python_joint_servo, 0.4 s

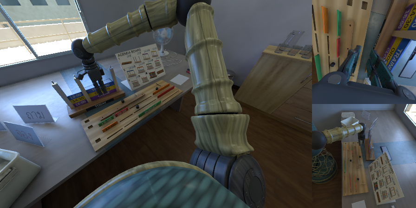R joints 132 28 51 102 -57 -69 -37, 735 -87 163, 3 0 -100, 100 3 3, 27. Torso joints 442. Camera 116 -50 545, 58 -43 -69, -59 -81 0
arm.servo_j([2.305, 0.487, 0.883, 1.772, -0.992, -1.207, -0.646])
arm.gripper.move(0.027)
torso.move(0.442)

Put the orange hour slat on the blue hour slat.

arm.servo_j([2.342, 0.499, 0.873, 1.992, -1.024, -1.116, -0.525])
arm.gripper.move(0.028)
